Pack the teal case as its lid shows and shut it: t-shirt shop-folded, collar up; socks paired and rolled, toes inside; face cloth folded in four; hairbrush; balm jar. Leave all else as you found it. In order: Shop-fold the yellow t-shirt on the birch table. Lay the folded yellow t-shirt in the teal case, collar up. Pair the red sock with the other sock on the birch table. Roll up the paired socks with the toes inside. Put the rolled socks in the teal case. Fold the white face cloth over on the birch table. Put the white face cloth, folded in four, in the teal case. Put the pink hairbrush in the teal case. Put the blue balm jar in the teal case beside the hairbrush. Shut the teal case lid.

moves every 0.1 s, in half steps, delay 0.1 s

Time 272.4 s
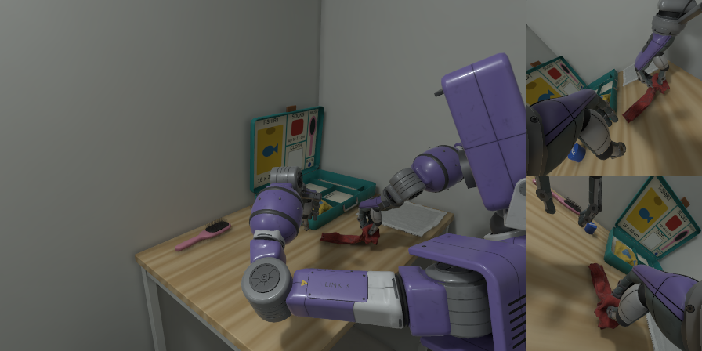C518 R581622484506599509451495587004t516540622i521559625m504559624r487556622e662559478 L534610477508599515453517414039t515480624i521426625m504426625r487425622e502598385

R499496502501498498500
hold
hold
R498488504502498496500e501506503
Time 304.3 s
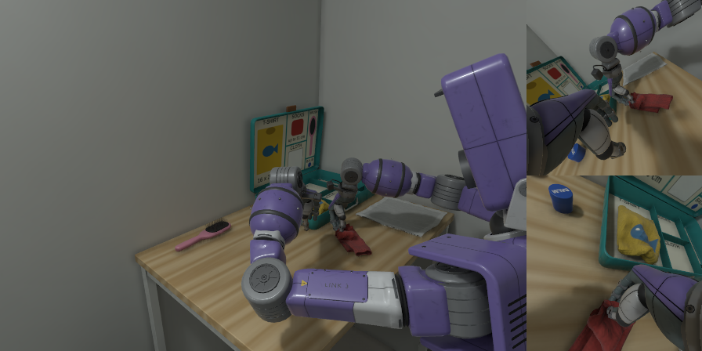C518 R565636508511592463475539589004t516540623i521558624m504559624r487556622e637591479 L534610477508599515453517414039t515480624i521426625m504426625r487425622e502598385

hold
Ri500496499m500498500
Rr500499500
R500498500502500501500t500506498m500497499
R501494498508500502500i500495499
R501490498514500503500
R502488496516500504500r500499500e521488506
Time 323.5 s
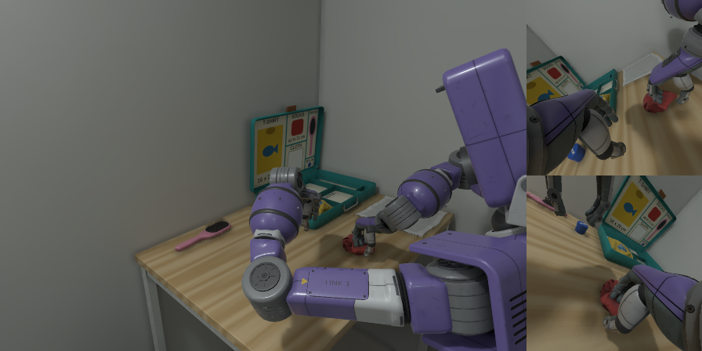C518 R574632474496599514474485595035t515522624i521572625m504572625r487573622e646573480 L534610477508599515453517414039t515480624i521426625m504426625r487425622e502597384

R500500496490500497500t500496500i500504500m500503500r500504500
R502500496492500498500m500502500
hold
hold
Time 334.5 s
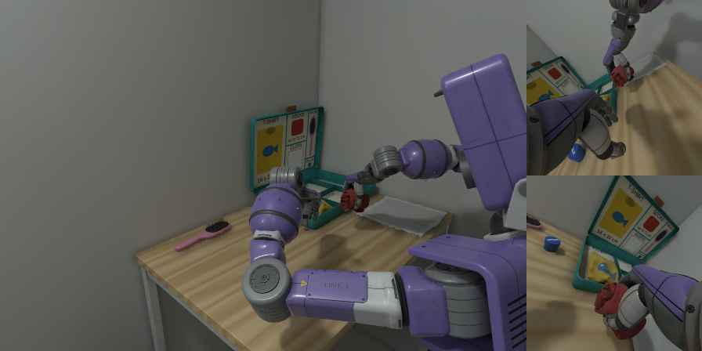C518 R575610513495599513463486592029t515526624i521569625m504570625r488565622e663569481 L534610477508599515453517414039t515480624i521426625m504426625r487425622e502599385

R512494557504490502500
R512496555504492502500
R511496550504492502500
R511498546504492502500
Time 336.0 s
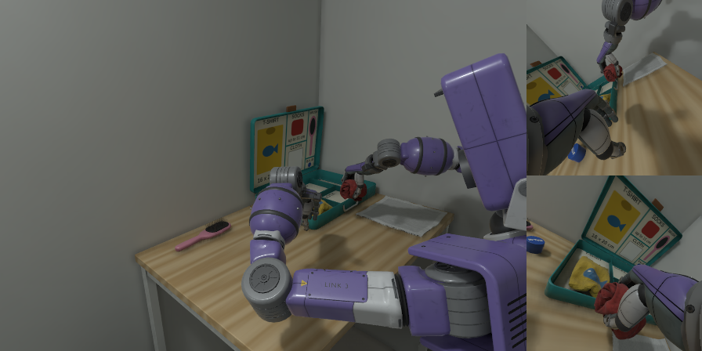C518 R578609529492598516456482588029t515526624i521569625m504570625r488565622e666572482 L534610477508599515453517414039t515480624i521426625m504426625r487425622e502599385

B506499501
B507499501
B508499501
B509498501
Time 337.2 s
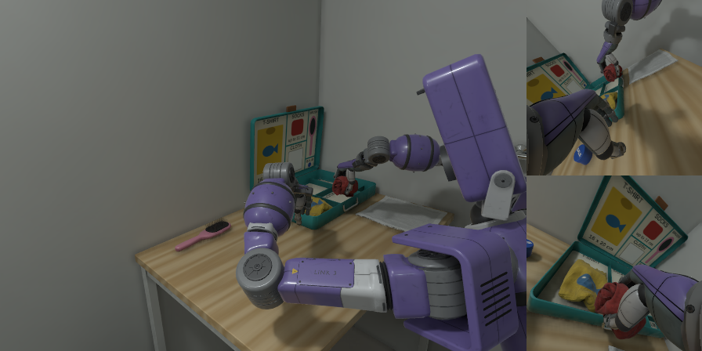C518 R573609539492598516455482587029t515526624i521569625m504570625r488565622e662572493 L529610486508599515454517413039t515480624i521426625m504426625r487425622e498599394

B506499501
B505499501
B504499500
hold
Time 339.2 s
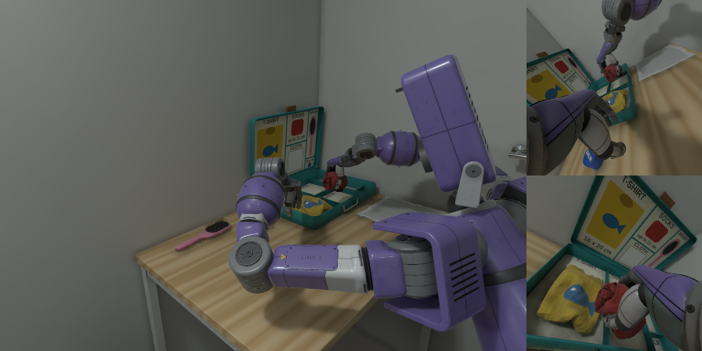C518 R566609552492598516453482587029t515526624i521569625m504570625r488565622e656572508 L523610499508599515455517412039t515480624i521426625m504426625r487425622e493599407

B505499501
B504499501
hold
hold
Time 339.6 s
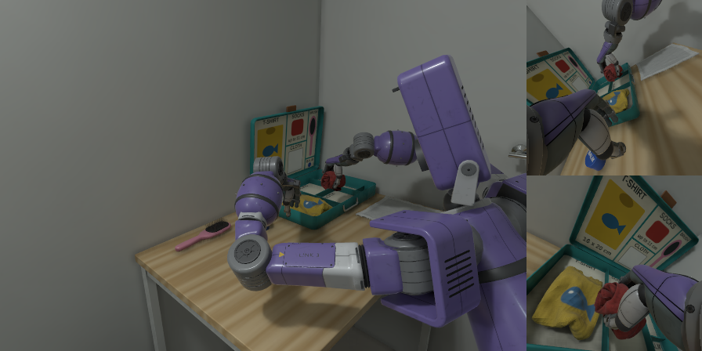C518 R565609554492598516453482587029t515526624i521569625m504570625r488565622e655572510 L522610501508599515455517412039t515480624i521426625m504426625r487425622e493599408

B501500500
B503500500
B505499501
B506499501
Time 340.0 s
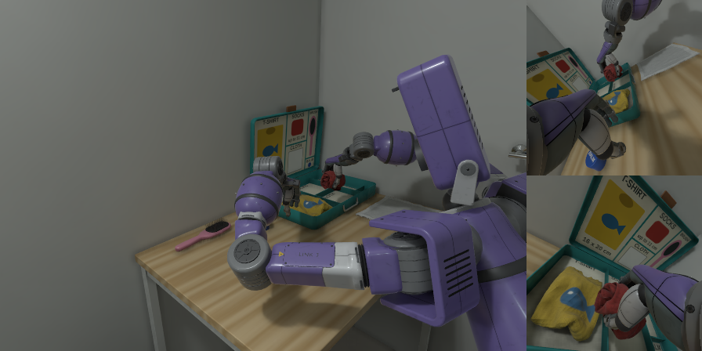C518 R565609555492598516453482587029t515526624i521569625m504570625r488565622e654572511 L522610502508599515455517412039t515480624i521426625m504426625r487425622e492599409

B507499501
B508499501
B509498502
B509498502
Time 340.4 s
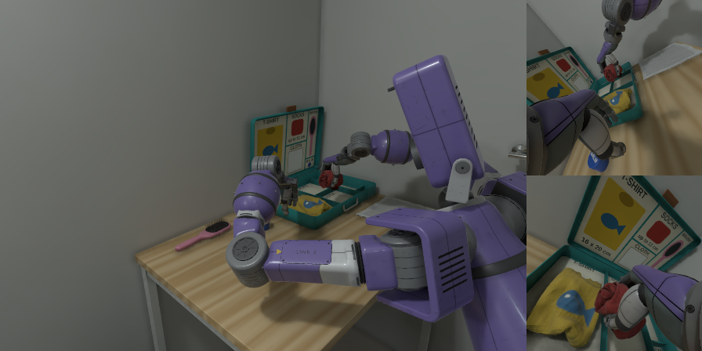C518 R563609558492598516453482586029t515526624i521569625m504570625r488565622e653572514 L520610504508599515455517412039t515480624i521426625m504426625r487425622e491599412

B510498501
B510498501
B510498501
B510499502
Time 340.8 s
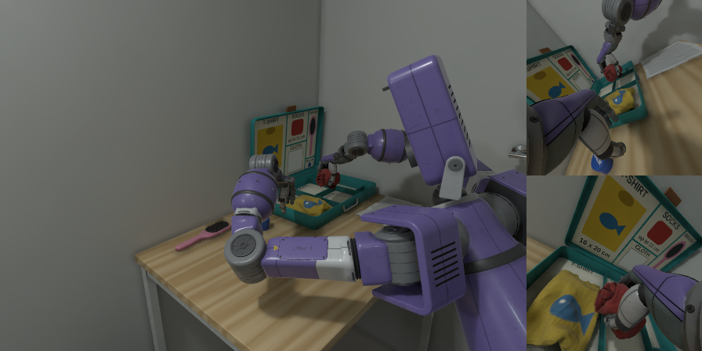C518 R561609561492598516452482586029t515526624i521569625m504570625r488565622e652572517 L519610508507599515456517412039t515480624i521426625m504426625r487425622e490599415

B509499502
B508499501
B507498501
B505499501
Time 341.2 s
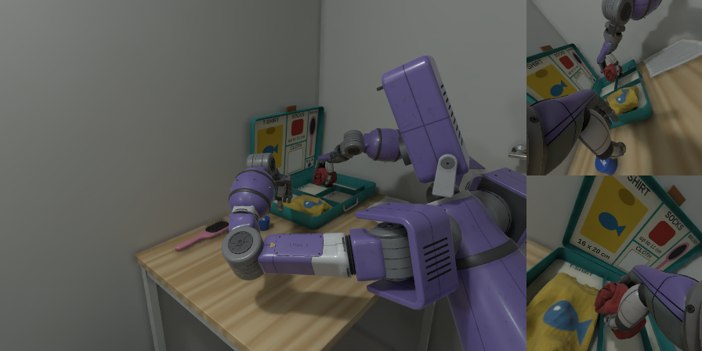C518 R559609565492598515452482586029t515526624i521569625m504570625r488565622e650572521 L517610511507599515456517412039t515480624i521426625m504426625r487425622e489599418

B504499501
hold
B501500500
B502500500
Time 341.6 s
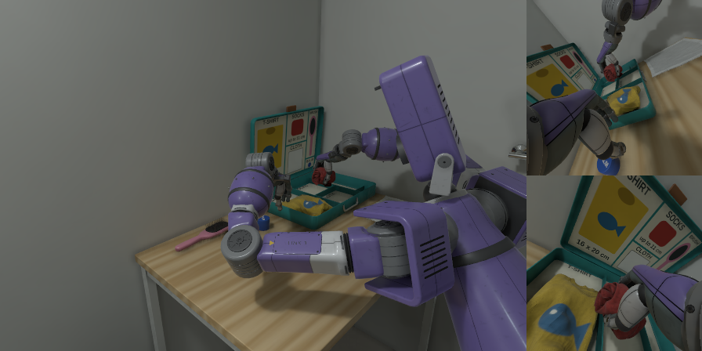C518 R558609566492598515452482586029t515526624i521569625m504570625r488565622e649572523 L516610512507599515456517412039t515480624i521426625m504426625r487425622e488599419

B504499500
B506499501
B508499501
B509498501
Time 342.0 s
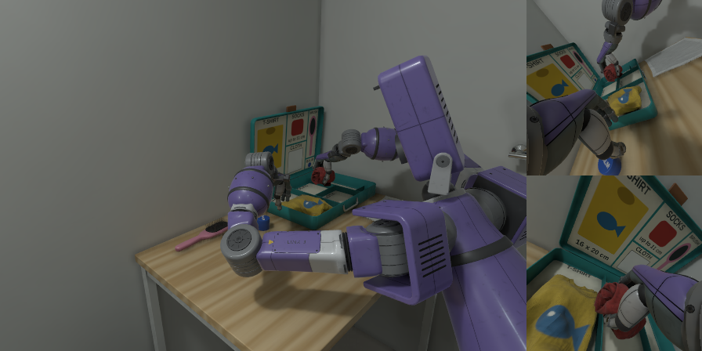C518 R558609568492598515452482586029t515526624i521569625m504570625r488565622e648572524 L516610514507599515456517412039t515480624i521426625m504426625r487425622e488599421

B509498501
B508499502
B507499501
B505499501
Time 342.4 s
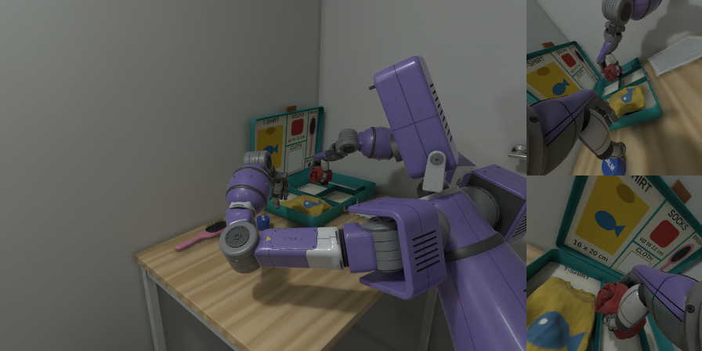C518 R556609571491598515451482586029t515526624i521569625m504570625r488565622e646572528 L514610517507599515457517411039t515480624i521426625m504426625r487425622e487599424

hold
hold
hold
hold
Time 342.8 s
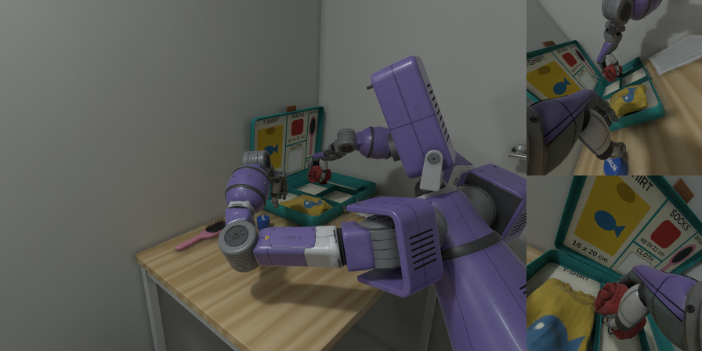C518 R555609572491598515451482586029t515526624i521569625m504570625r488565622e646572529 L513610518507599516457517411039t515480624i521426625m504426625r487425622e486599425

hold
R503500517500498500500
R506500532500496500500
R507502539500494500500
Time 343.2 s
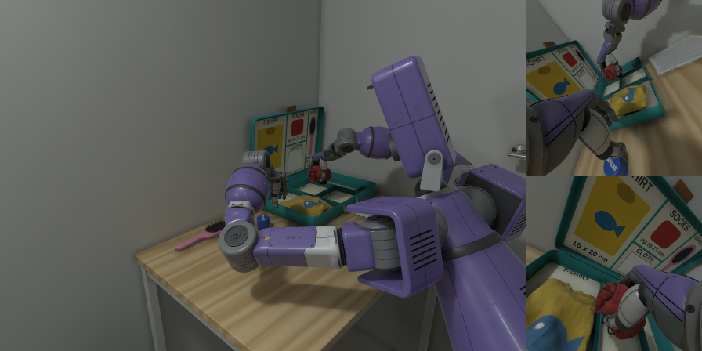C518 R556609574492598515450482585029t515526624i521569625m504570625r488565622e646573530 L513610518507599516457517411039t515480624i521426625m504426625r487425622e486599425

R506504541502492501500
R506506541502492501500
R508506542500494500500
R507508544502494501500
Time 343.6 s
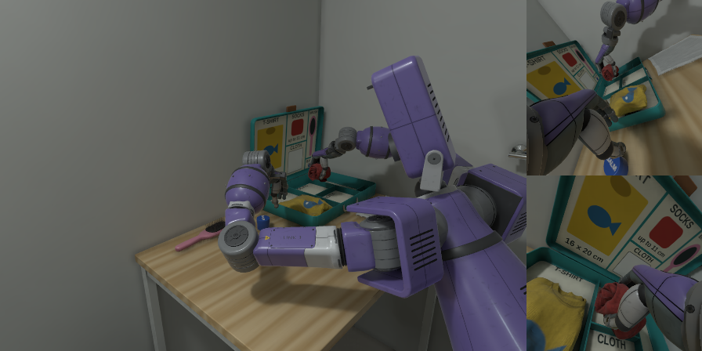C518 R557610583491598515446482582029t515526624i521569625m504570625r488565622e646575530 L513610518507599516457517411039t515480624i521426625m504426625r487425622e486599425

R505510543501492503500
R505512543501490503500
R505512543502490501500
R504518542500492500500
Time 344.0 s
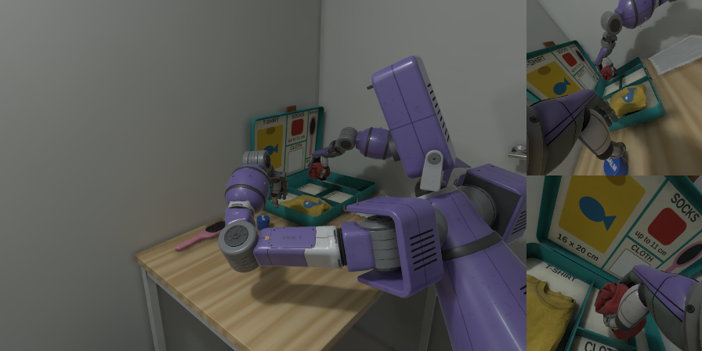C518 R558612593488598515441481578029t515526624i521569625m504570625r488565622e644578530 L513610518507599516457517411039t515480624i521426625m504426625r487425622e486599425

R503520539500492500500
R503528535500490500500
R505538534500490500500
R501544530500492500500
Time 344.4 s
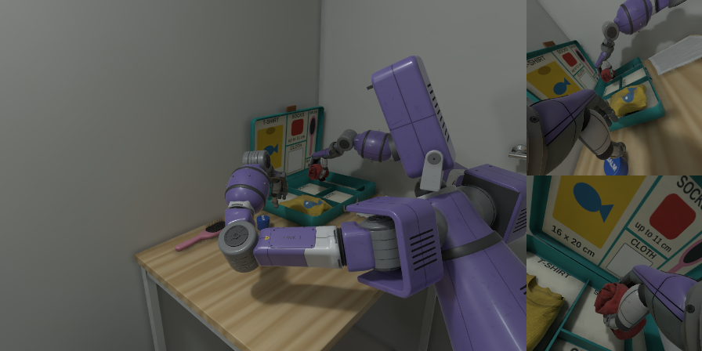C518 R559616600488598514436482575029t515526624i521569625m504570625r488565622e640581531 L513610518507599516457517411039t515480624i521426625m504426625r487425622e486599425

R499544524499494497500
R496542518499494497500
R494540513497496496500
R491538509
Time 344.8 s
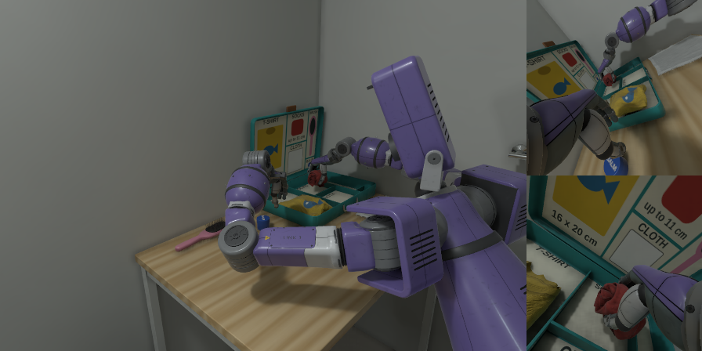C518 R559627606489599512432484571029t515526624i521569625m504570625r488565622e632588530 L513610518507599516457517411039t515480624i521426625m504426625r487425622e486599425

R491534509497500496500
R489530513497502496500
R489524513497500496500
R492516507
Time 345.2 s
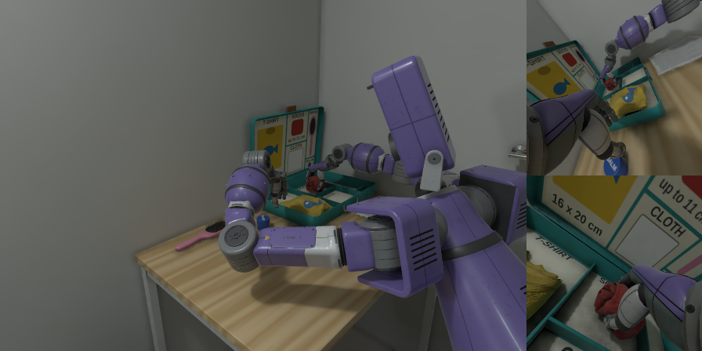C518 R557633607491599510431487572029t515526624i521569625m504570625r488565622e625590528 L513610518507599515457517411039t515480624i521426625m504426625r487425622e486599425

hold
hold
R502500501500502500500
hold
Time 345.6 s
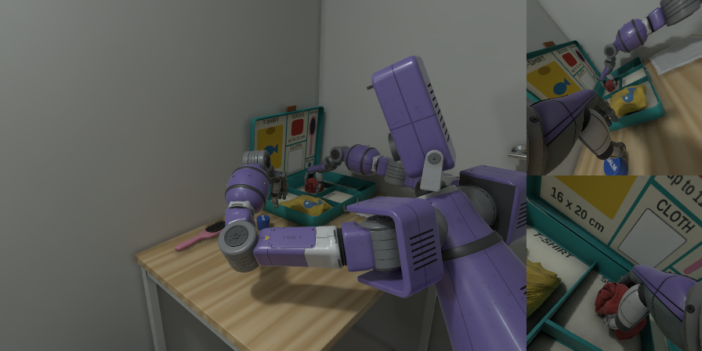C518 R556635608492599509431488571029t515526624i521569625m504570625r488565622e619590526 L513610518507599516457517411039t515480624i521426625m504426625r487425622e486599425

R500500500
hold
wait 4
Rt500498500i500502500m500501500r500504500
Rt500494500i500504500m500503500r500508500
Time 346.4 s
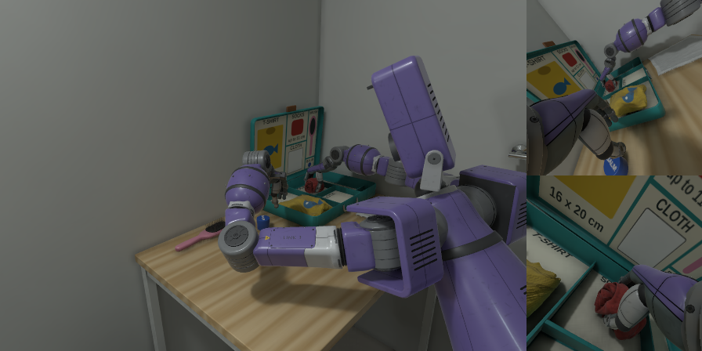C518 R557635608492599509431488572030t515526624i521570625m504571625r488566622e620590526 L513610518507599515457517411039t515480624i521426625m504426625r487425622e486599425

Rt500493500i500505500m500505500r500510500
hold
Rt500496500
hold
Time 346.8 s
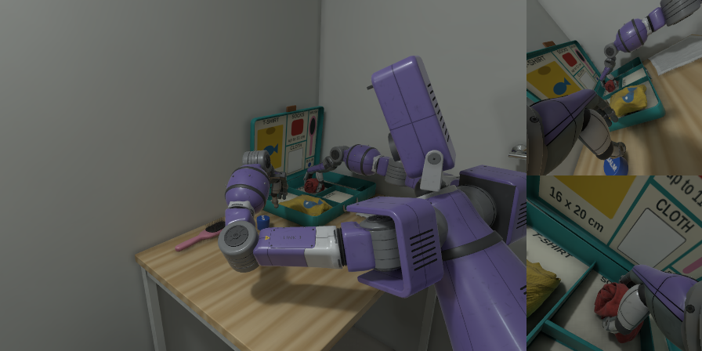C518 R557635608492599509431488572041t515519624i521575625m504576625r488575622e620590526 L513610518507599516457517411039t515480624i521426625m504426625r487425622e486599425

Rt499497500
Rt499495500i500502500m500502500r500502500
hold
Rt500494500i500504500m500503500r500504500
Rt500494500m500503500
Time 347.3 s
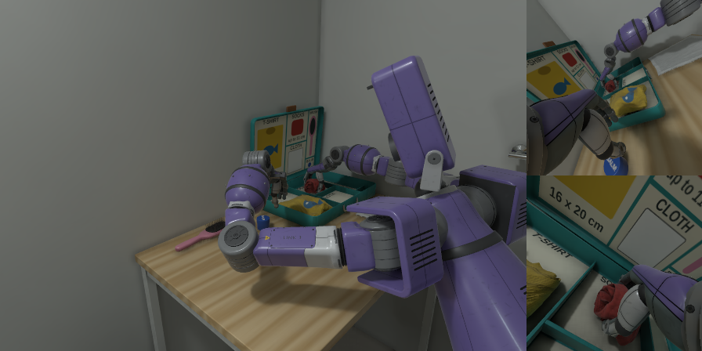C518 R557635608492599509431488572046t515516624i521577625m504577626r488577622e619590526 L513610518507599516457517411039t515480624i521426625m504426625r487425622e486599425

hold
hold
Rt500495500i500503500m500503500r500504500
R501500498t500495500
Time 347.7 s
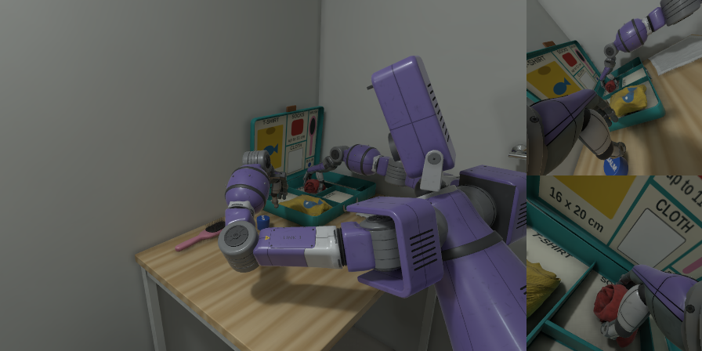C518 R557635608492599509431488572053t515512624i521579625m504580626r488580622e619590526 L513610518507599516457517411039t515480624i521426625m504426625r487425622e486599425

Rt500495500
Ri500501500
Rt500495500i500504500m500503500r500503500
hold
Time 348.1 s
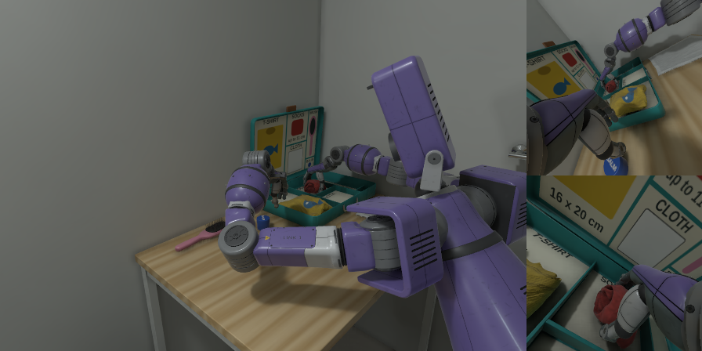C518 R557635608492599509432488572060t515508624i521582625m504583626r488584622e621590527 L513610518507599516457517411039t515480624i521426625m504426625r487425622e486599425

R503500499t501495500i500504500m500504500r500504500
Rt501495500i500504500m500504500r500504500
R503498499502500501500t500495500i500504500m500504500r500504500
R501496498t500494500i500505500m500505500r500505500
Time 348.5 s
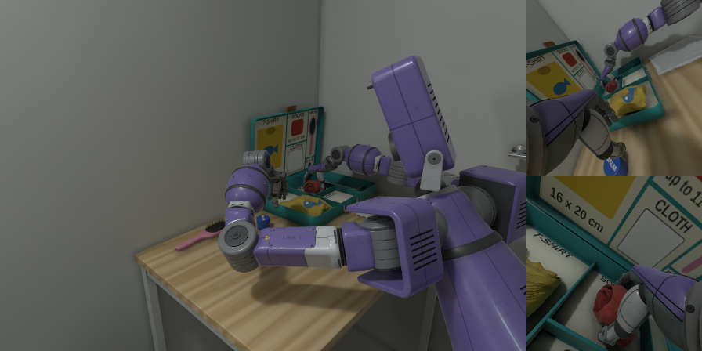C518 R557635608492599509431488572071t515502624i521588625m504588626r488589622e622590527 L513610518507599516457517411039t515480624i521426625m504426625r487425622e486599425

R502494501501500503500t500498500
R501488498501500503500i500504500m500504500r500504500
R501480498503500504500i500503500m500503500
R503468499503500504500e521480506
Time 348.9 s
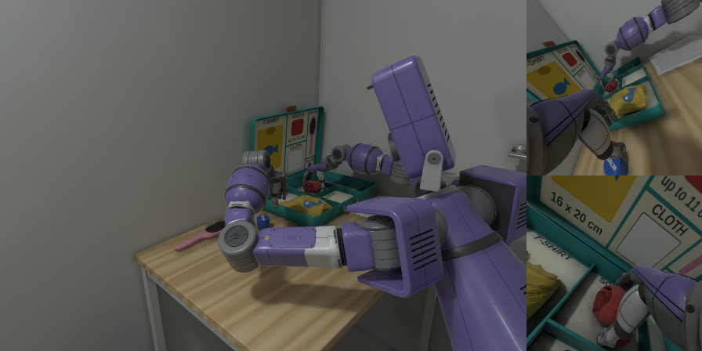C518 R557632608490599511432485572080t515499624i521594625m504593626r488594622e626590528 L513610518507599516457517411039t515480624i521426625m504426625r487425622e486599425

R501460498503500504500
R502458496504500502500
R503462495504500502500
R506468492
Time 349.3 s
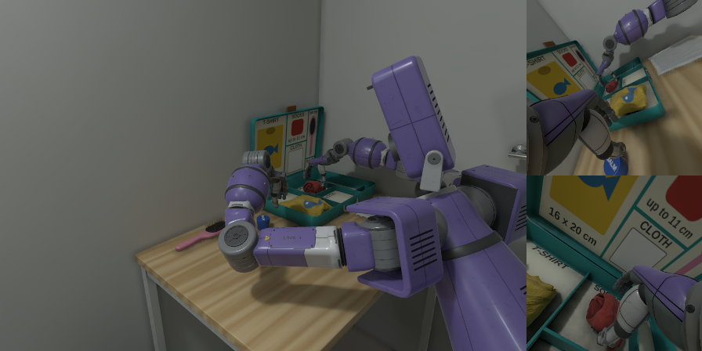C518 R557625607488598513432483571080t515499624i521594625m504594626r488595622e629586529 L513610518507599516457517411039t515480624i521426625m504426625r487425622e486599425

R505472489501502503500t500501500i500499500
R504472487
R504474487501500503500m500499500r500499500
R505478485502500501500
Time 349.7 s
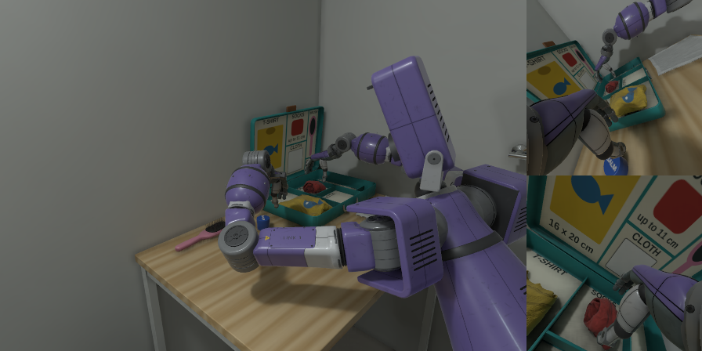C518 R559618604487598514433480572079t515500624i521594625m504594626r488594622e636582530 L513610518507599516457517411039t515480624i521426625m504426625r487425622e486599425

R504482487502502501500
R504490491
hold
R500500500
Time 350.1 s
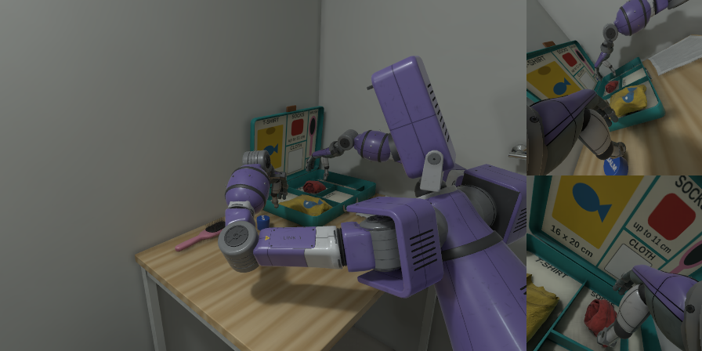C518 R559615602486598515434480572079t515500624i521594625m504593626r488594622e639581530 L513610518507599516457517411039t515480624i521426625m504426625r487425622e486599425

hold
hold
R504494488499506502500t500501500i500499500m500499500 L502498510498498499500
R505490478497514501500t500502500i500498500m500498500r500499500 L504496520t500501500i500499500m500499500r500499500
R508488470497518501500t500506501i500497501m500499500r500498500 L504496524498496499500
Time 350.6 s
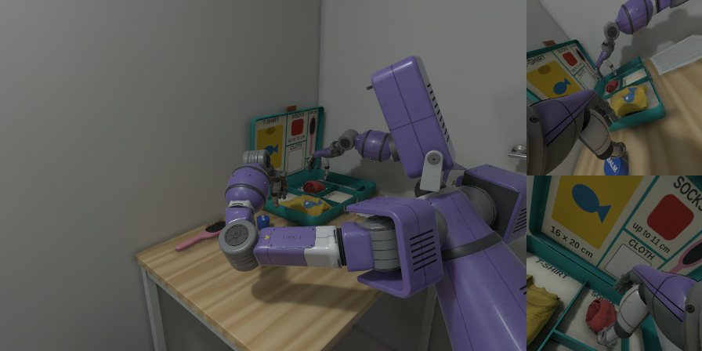C518 R560614601486598515436480574077t515500624i521593625m504593626r488594622e640581531 L514610519508599515458517411039t515480624i521426625m504426625r487425622e486599425

R507488468497520501500t500502500i500498500m500498500r500499500e526478497 L504496524498496499500
R506488465496522500500t500504500i500498500m500499500r500498500 L504496527496496498500
R506488461496522500500t500507500i500496500m500498500r500497500 L505498530497496496500t501501500i500499500m500499500r500499500
R506492456496522500500t500501500i500499500m500499500 L504500531497494496500
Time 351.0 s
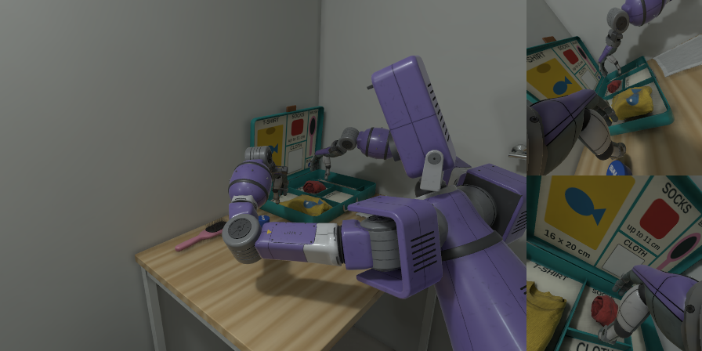C518 R561612594488598515449481584070t515505624i521590626m504591626r488592622e645577530 L515609525509599513460515409041t515481624i521425625m504425625r487424622e488597431

R508490453495524502500i500499500m500498500 L504498531498494499500t500501500i500499500m500499500
R508494448495526502500m500498500r500498500 L506498532498496499500
R508496444495528502500t500501500i500498500m500498500 L505500534496494498500t500501500r500499500
R507500441493528501500t500502500i500499500m500500499r500497500e501482498 L505502534496494498500
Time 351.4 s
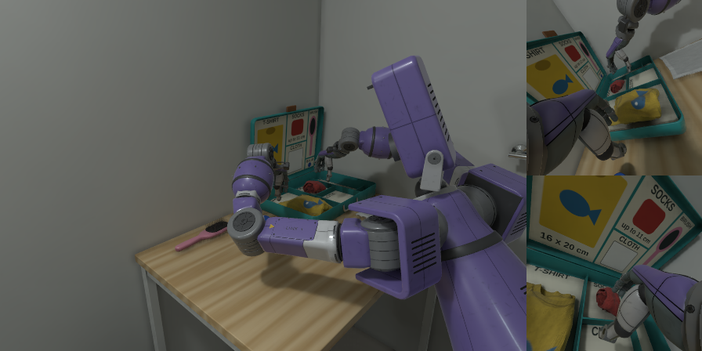C518 R563610581489598514468483593067t515506624i521588626m504589626r488588622e649574530 L516609533510599511465514407043t515482624i521424625m504424625r487423622e491596440

R506500438495528502500t500507500i500497500m500499500r500496500e496478496 L507502535496494498500i500499500m500499500
R505500436496528500500t500503500i500496500m500495500 L509504536498492499500
R506504434496528500500t500503500i500498500m500498500r500496500 L507508535498492499500t500501500
R505504436495526502500i500499500m500499500r500498500 L505506534498494499500
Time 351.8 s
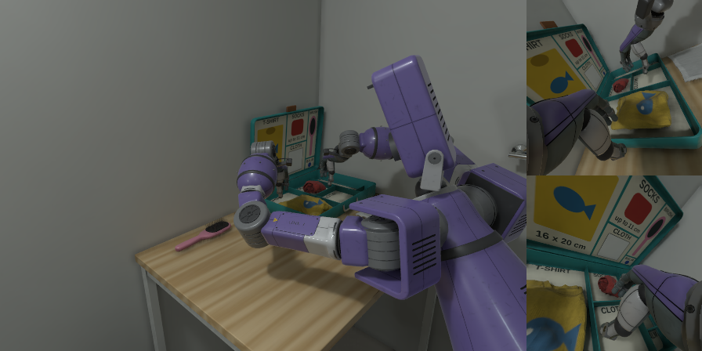C518 R565610568491599513488486598059t515511625i521584626m504585625r488584622e648570529 L518610540511599509470512405045t515483624i521423625m504423625r487423622e495595447

R504506435495526502500t500503500i500496500m500495500r500497500 L506508532496494498500r500499500
R505506437495524502500t500503500i500498500m500498500 L507508530498494499500
R504506439497522501500t500501500m500499500e477492497 L506510528498494499500
R504508444497522501500i500499500m500499500r500498500e475490496 L505510525498494499500
